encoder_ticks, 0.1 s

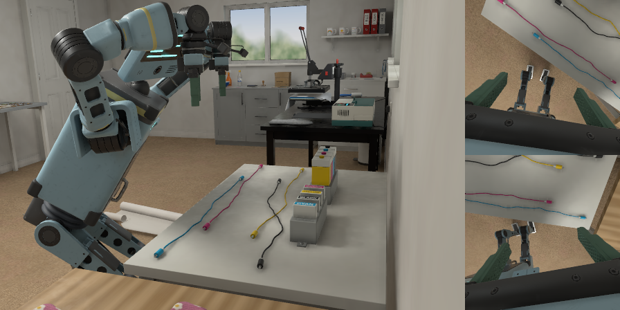R joints 37 133 26 106 -39 101 -150, 352 -353 366, 0 0 -100, 0 -100 0, 110. L joints 159 14 -85 84 -55 106 -103, 432 28 350, 0 0 -100, 0 -100 0, 110. Torso joints 322. Camera 405 -1539 493, 3 97 -24, 100 -4 -3
2472,3560,2349,3256,1603,3198,345,110,3862,2209,1086,3001,1425,3259,873,110,322

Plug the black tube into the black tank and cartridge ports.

2472,3559,2349,3256,1603,3198,345,110,3863,2209,1086,3001,1424,3259,874,110,322
